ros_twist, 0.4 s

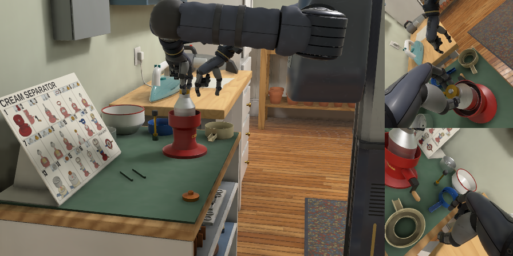R 426 -411 159, 0 0 -100, 92 39 0, 36, tips 15 12 124, 15 82 125, 7 44 75, -10 40 65, -22 39 59. L 464 -164 220, -1 0 -100, 5 100 0, 28, tips 20 -25 124, 23 -69 125, 5 -66 125, -9 -43 56, -22 -42 50. Base. Camera 156 1319 517, 18 -95 -27, -98 -19 0

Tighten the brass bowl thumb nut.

right_twist: {linear: {x: 0.000, y: 0.000, z: 0.000}, angular: {x: 0.00, y: 0.00, z: 0.00}}
right_gripper: {position: 0.035}
right_thumb: {thumb_x: 0.000, thumb_y: 0.000, thumb_z: 0.000}
right_index: {index_x: 0.000, index_y: 0.000, index_z: 0.000}
right_middle: {middle_x: 0.000, middle_y: 0.000, middle_z: 0.000}
right_ring: {ring_x: 0.000, ring_y: 0.000, ring_z: 0.000}
right_little: {little_x: 0.000, little_y: 0.000, little_z: 0.000}
left_twist: {linear: {x: 0.001, y: 0.000, z: 0.001}, angular: {x: 0.01, y: 0.00, z: 0.76}}
left_gripper: {position: 0.011}
left_thumb: {thumb_x: -0.008, thumb_y: -0.059, thumb_z: -0.017}
left_index: {index_x: -0.001, index_y: 0.029, index_z: -0.006}
left_middle: {middle_x: 0.001, middle_y: 0.028, middle_z: -0.009}
left_ring: {ring_x: -0.003, ring_y: 0.005, ring_z: 0.015}
left_little: {little_x: 0.002, little_y: 0.005, little_z: 0.012}
cmd_vel: {linear: {x: 0.000, y: 0.000}, angular: {z: 0.000}}
